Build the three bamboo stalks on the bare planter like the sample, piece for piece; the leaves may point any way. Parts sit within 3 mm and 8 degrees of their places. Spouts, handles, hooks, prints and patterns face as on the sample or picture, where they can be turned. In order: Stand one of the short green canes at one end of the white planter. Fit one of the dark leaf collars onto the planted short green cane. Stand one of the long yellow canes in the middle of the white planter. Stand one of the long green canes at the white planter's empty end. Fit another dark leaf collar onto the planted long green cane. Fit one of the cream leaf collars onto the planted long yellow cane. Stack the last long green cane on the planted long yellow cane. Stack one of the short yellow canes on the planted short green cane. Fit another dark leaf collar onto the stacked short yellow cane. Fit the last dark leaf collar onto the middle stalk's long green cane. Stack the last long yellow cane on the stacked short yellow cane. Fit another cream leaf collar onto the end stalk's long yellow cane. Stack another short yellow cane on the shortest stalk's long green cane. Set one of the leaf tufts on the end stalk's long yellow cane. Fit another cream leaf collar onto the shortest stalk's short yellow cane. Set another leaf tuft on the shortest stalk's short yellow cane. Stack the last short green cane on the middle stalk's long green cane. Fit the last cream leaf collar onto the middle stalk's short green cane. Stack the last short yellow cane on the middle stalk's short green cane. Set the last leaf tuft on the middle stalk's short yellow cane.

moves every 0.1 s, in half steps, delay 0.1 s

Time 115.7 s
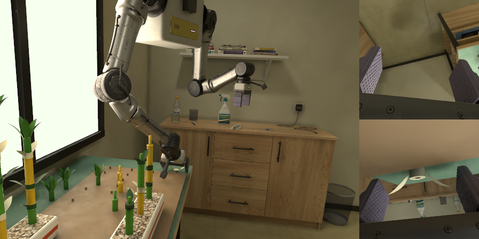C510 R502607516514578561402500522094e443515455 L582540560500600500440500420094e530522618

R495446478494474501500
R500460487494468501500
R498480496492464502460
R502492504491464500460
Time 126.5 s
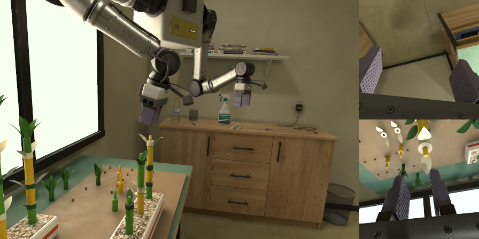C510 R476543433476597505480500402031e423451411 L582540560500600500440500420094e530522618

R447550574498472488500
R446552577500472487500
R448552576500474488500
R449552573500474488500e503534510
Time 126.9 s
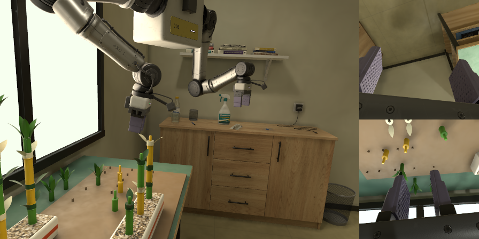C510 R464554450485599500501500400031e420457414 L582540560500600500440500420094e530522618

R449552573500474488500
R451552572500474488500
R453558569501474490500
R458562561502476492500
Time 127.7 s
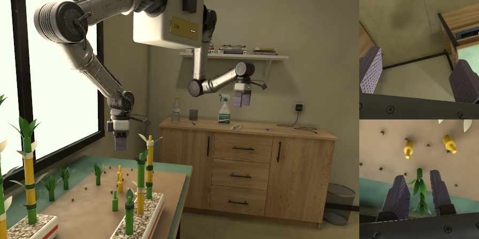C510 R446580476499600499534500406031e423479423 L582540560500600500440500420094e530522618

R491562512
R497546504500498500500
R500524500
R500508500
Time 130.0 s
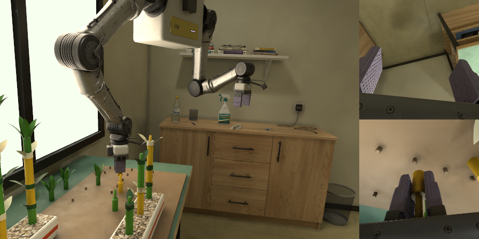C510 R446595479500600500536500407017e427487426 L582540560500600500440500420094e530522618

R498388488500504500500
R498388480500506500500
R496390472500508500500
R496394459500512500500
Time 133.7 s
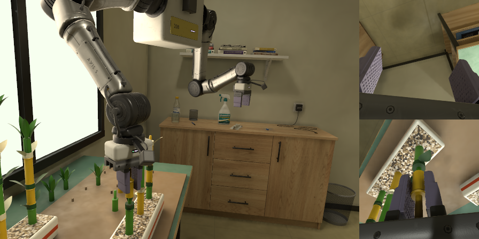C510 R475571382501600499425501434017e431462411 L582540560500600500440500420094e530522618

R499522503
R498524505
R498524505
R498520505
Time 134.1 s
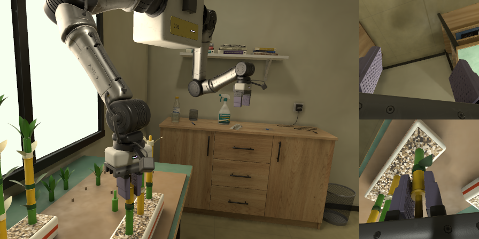C510 R475575382502600499425501434017e433465412 L582540560500600500440500420094e530522618

hold
hold
R499506503
R498502501501500502511
R500500500
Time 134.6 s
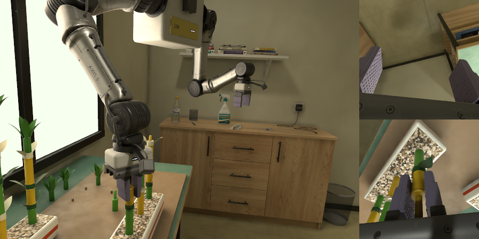C510 R475575382501600499425500434017e433465412 L582540560500600500440500420094e530522618

hold
hold
hold
hold
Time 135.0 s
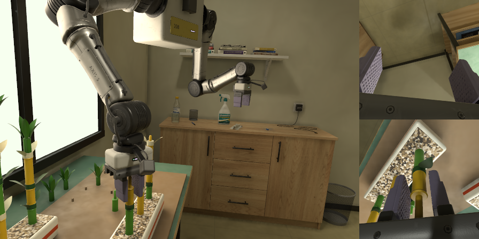C510 R475575382501600499425500434028e433465412 L582540560500600500440500420094e530522618

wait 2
R500478500
R498452501
R496422500
R492406507
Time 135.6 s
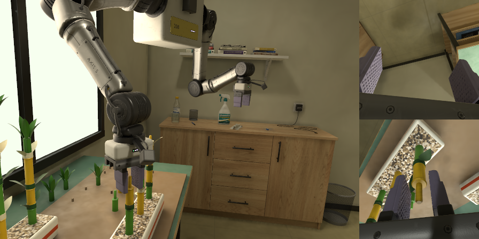C510 R475565382501600499425500434028e428458411 L582540560500600500440500420094e530522618

R483398514
R469406526500500500540
R446432543500500500540
R430464559500500500540
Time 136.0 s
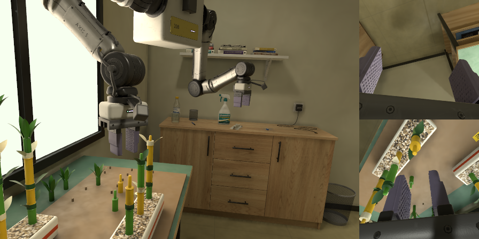C510 R468546387501600499425500434028e415444414 L582540560500600500440500420094e530522618

R422502565502502499540
R422530565502502499540
R422544565501502502540
R423548564501500502536
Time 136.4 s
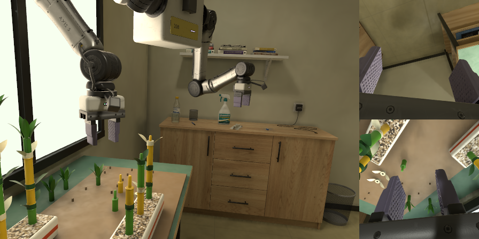C510 R451550401501600499424500435053e407437418 L582540560500600500440500420094e530522618

R424548562
R424548562
R424550562500502500500
R425550563
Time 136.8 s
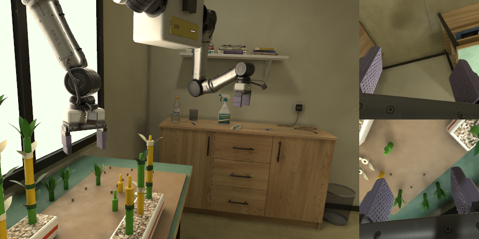C510 R435561414501600499424500435080e406438419 L582540560500600500440500420094e530522618

R426548561
R425546559
R429546557501502502500
R430546559
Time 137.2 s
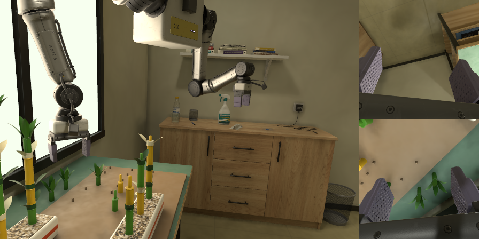C510 R419571427500600500424500435080e406444419 L582540560500600500440500420094e530522618

R431546558
R429548557
R434550554
R439550551500502500500
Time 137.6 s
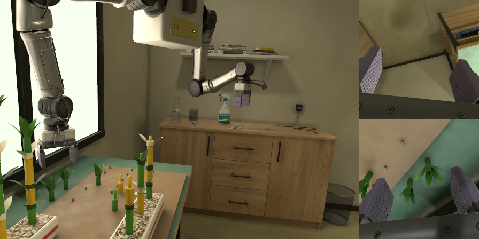C510 R406580438500600500423500436080e406452422 L582540560500600500440500420094e530522618

R453548539
R468544524
R485528510
R496510505
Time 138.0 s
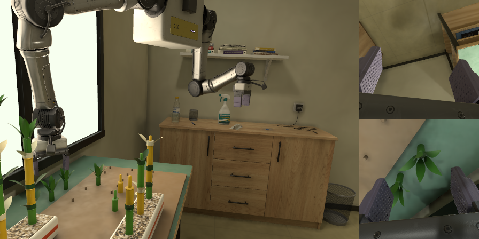C510 R397590445500600500423500436080e403463428 L582540560500600500440500420094e530522618

hold
R502500499
hold
hold
R505516493
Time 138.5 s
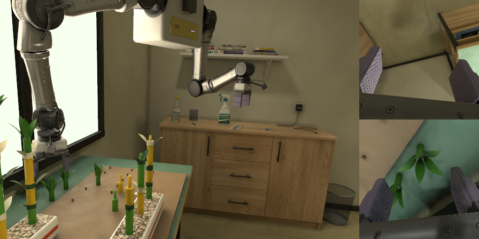C510 R397591446500600500423500436080e403465428 L582540560500600500440500420094e530522618

R508532486
R509546488502500499500e511540512
R503550494502500499460e513544516
R502542499500500500460e508540519
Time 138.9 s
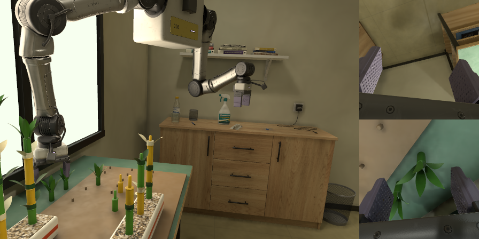C510 R398598443500600501423501436080e405473431 L582540560500600500440500420094e530522618

R500530500500500500460
hold
R497504499500500500460
R500500500498500501490
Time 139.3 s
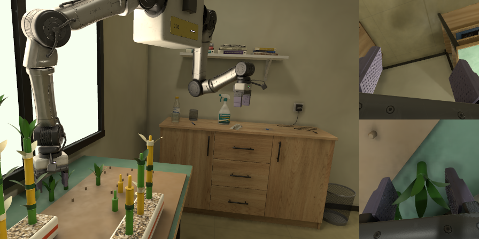C510 R398603443500600501423501436064e405476433 L582540560500600500440500420094e530522618

R501500502500500500490
R502500499500500500490
hold
R500500500
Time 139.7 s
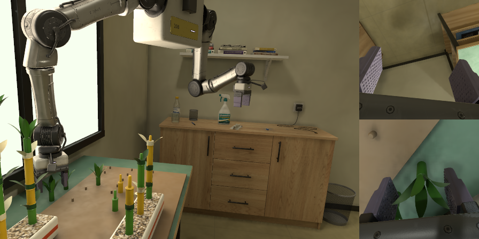C510 R398603443500600500423500436064e405476433 L582540560500600500440500420094e530522618

hold
hold
hold
R502476499
R502448499
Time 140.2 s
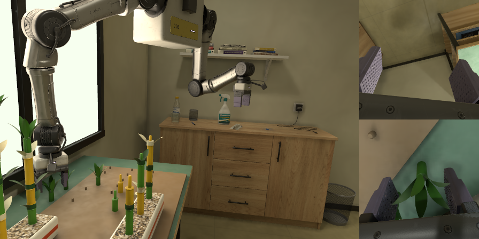C510 R398602444500600500423500436064e405475432 L582540560500600500440500420094e530522618

R503420496
R508404498
R514394497
R522390495
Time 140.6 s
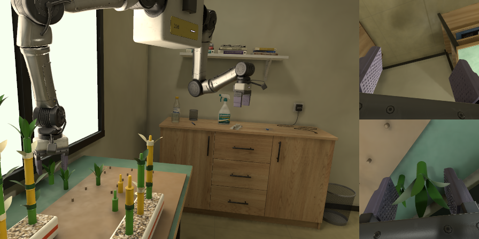C510 R400582443500600500423500436064e404456424 L582540560500600500440500420094e530522618

R533392493
R545398491502502499500
R561408487502504499500
R573418483499504498500
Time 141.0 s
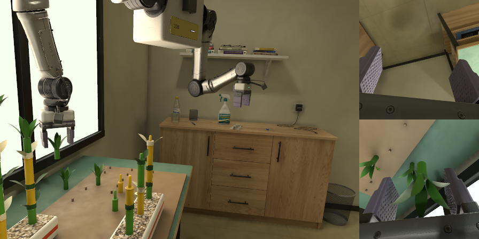C510 R407562441500600500422500437064e404440421 L582540560500600500440500420094e530522618

R585432481499504498500
R596444480500504500500
R604456478502504499500
R606462477502504499500
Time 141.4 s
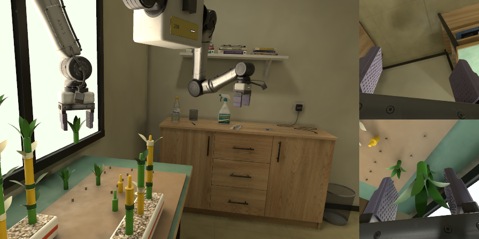C510 R429547437500600500420500440064e406424419 L582540560500600500440500420094e530522618

R604464478500506500500
R604462478500506500500
R606464477500506500500
R606464477500506500500
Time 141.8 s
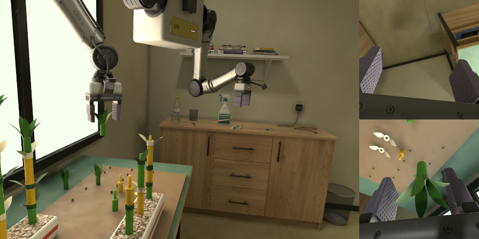C510 R448540433500600500418500443064e407424418 L582540560500600500440500420094e530522618

R602466479
R599466478499504498500
R598470479499506498500
R591480480500506500500
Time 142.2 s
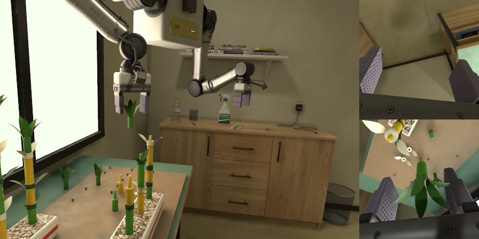C510 R470533428500600500416500446064e408432417 L582540560500600500440500420094e530522618

R567500484
R539516492
R516516496
hold
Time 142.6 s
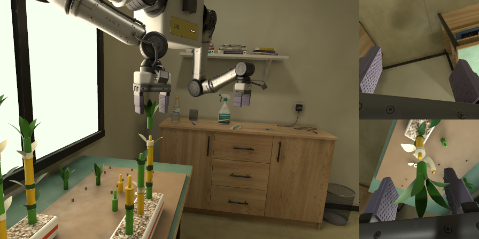C510 R483533425500600500415500447064e411448417 L582540560500600500440500420094e530522618

hold
hold
hold
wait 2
R500514500
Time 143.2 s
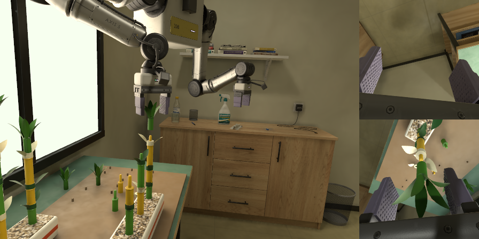C510 R483533425500600500415500447064e411448417 L582540560500600500440500420094e530522618

R501526502
R501526502499502498500
R500520500
R497520499500500500500
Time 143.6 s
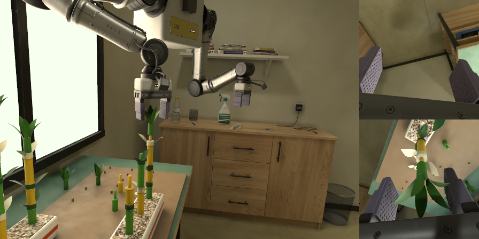C510 R483538425500600500415500448064e412452418 L582540560500600500440500420094e530522618

R498522501
R499522503
R499522503
R499516503e505504497
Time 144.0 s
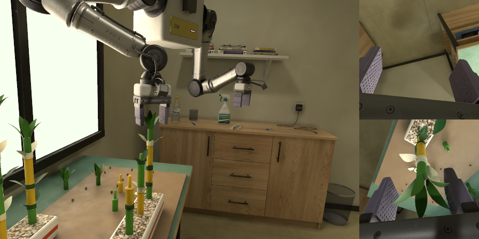C510 R483542425500600500415500448064e412455418 L582540560500600500440500420094e530522618

Re504502498
hold
hold
R498506501
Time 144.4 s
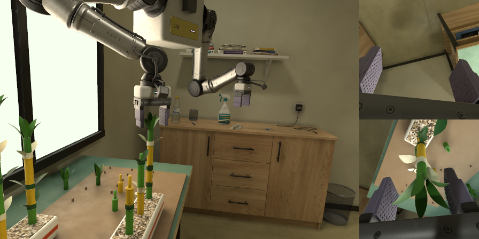C510 R483542425500600500415500448064e412454418 L582540560500600500440500420094e530522618

R500502500502500499514
R500500500
hold
hold
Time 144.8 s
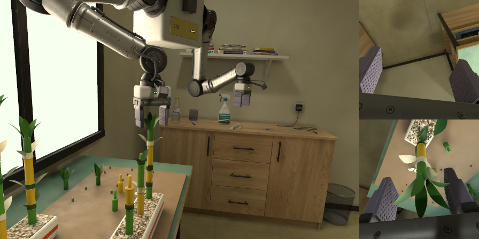C510 R483542425501600500415501448064e412454418 L582540560500600500440500420094e530522618

hold
hold
hold
hold
R500478500
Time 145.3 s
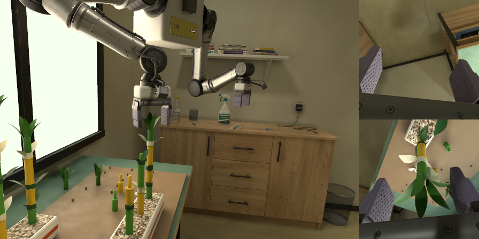C510 R483542425501600501415501448078e412454418 L582540560500600500440500420094e530522618

R500454500
R499426498
R496406500500498500500
R487396500500494500500
